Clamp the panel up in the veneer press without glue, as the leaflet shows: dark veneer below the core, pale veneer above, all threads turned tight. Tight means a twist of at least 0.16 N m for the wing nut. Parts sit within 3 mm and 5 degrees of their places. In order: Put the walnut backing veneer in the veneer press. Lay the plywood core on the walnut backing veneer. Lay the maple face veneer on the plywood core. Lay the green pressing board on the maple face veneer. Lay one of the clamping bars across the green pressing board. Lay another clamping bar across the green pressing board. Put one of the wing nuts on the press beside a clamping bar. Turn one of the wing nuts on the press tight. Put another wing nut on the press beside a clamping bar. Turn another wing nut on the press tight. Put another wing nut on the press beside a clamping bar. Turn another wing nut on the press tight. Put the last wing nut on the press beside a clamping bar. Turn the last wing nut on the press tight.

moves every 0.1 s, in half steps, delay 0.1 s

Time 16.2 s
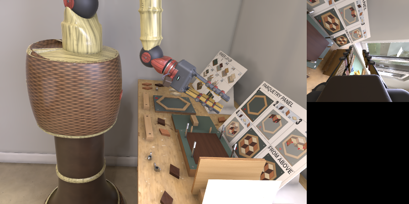C526 R563572409582537457529408475032e482445454

R559432431531518515500
R552446425536522519500
R547460422541526522500
R539478428544528523500
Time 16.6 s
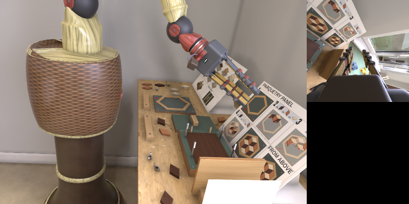C526 R576558395571555456533418453032e478432456

R531490431545530522500
R520502436545530522500
R512510442544528523500
R497528451544528523500
